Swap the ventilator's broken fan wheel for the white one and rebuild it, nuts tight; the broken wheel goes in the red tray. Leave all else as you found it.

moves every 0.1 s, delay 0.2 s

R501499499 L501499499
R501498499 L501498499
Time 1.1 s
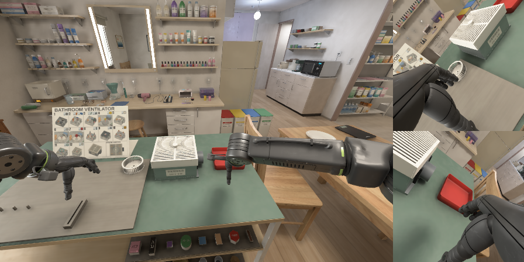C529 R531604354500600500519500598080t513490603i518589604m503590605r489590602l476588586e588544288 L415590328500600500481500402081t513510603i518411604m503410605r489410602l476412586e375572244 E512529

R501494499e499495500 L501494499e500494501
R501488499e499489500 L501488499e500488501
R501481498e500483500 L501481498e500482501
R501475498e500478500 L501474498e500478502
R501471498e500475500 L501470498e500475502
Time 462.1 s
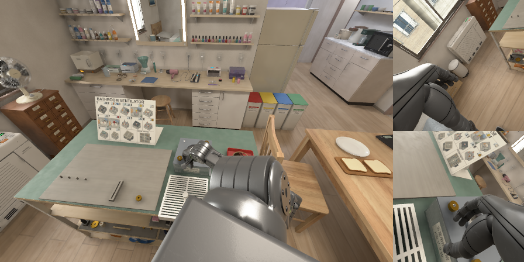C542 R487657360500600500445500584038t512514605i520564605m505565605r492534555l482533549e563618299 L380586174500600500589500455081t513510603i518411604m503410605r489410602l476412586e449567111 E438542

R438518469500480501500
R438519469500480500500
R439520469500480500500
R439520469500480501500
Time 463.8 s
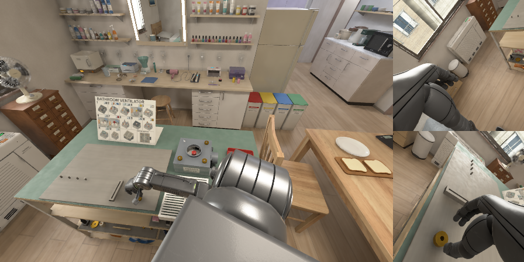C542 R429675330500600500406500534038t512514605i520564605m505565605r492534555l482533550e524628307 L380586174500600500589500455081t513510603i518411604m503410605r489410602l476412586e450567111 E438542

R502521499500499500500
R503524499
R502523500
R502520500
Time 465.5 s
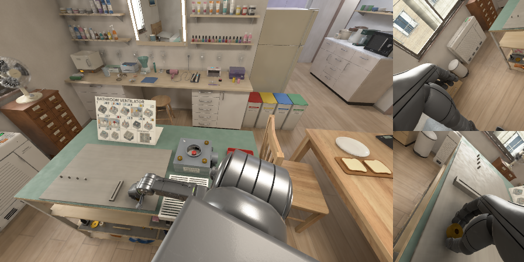C542 R429686330500600500406500533022t513522605i520557605m505557606r492534555l482533550e523629305 L380586174500600500589500455081t513510603i518411604m503410605r489410602l476412586e450567111 E438542

Rt501515496i499495499m500494498r500500499
Rt503526491i499491497m500489496r500500497l501500498
R501498500t504531487i498486495m499485494
R501493500
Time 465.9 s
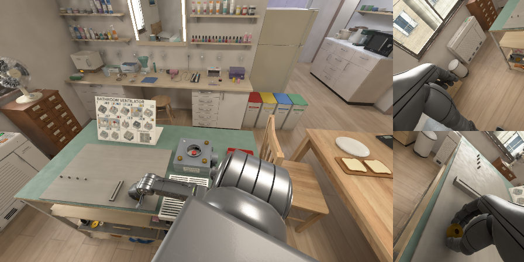C542 R429686330500600500406500533020t513524605i520556606m505557605r492534555l482533549e523629305 L380586174500600500589500455081t513510603i518411604m503410605r489410602l476412586e450567111 E438542

R502485502t503528488i498486495m499484493r500500498l500500498
R505477507r500500498
R510471515t502528488r500500498l500500498
R519469528
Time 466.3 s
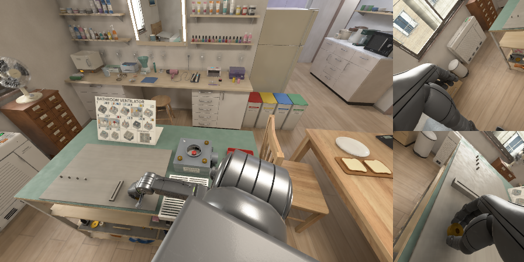C542 R429683330500600500406500533018t513525604i520555605m504557605r492534552l482533547e523629305 L380586174500600500589500455081t513510603i518411604m503410605r489410602l476412586e450567111 E438542

R528470540499499500500r500500498l501501498
R534471550
R537472554
R538472556500499500500r500501498l500501499
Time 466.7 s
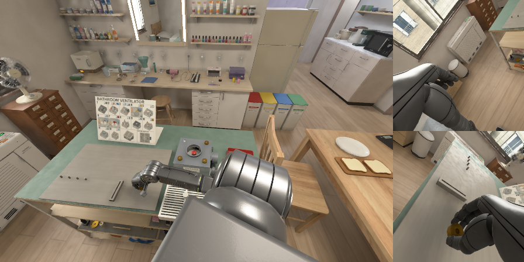C542 R435674339500600500406500533018t513525604i520555605m504556605r492534549l482534545e528626311 L380586174500600500589500454081t513510603i518411604m503410605r489410602l476412586e450567111 E438542

R538473556
R538472556500499500500
R538473556500499500500
R539477557t502528488r499501499l499500499
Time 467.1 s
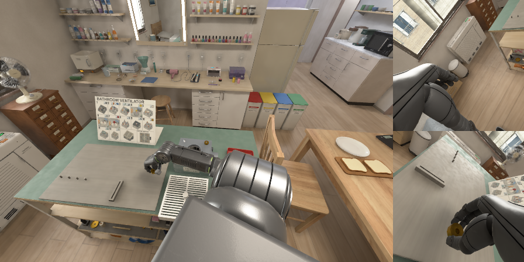C542 R447665357500600500405500532018t513525604i520555605m504556605r492535548l482535543e537617322 L380586174500600500589500454081t513510603i518411604m503410605r489410602l476412586e450567111 E438542

R540482559500499500500
R540488560
R541492560500499500500
R540494560
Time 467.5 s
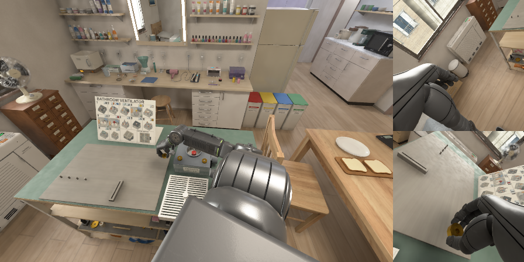C542 R459658376500600499405500531018t513525604i520555605m504556605r491536547l481535543e544607331 L380586174500600500589500454081t513510603i518411604m503410605r489410602l476412586e450567111 E438542

R540495559
R537495554
R533496547501499500500
R527497537
